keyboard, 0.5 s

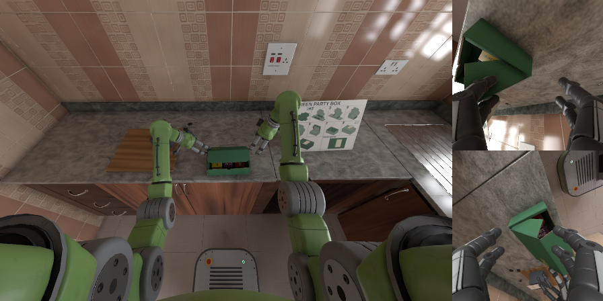R 149 545 470, -23 96 13, -44 2 -90, 84, tips 18 -50 147, 18 50 147, -18 50 147, -18 -50 147. L -139 619 520, 47 80 37, -70 8 71, 101, tips 18 58 147, 18 -58 147, -18 -58 146, -18 58 147. Base. Head 0 52. Camera 1632, 0 79 61, 100 0 0

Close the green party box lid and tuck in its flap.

R> a103 f11 s13 k5 q19 l11 z2 L> a1
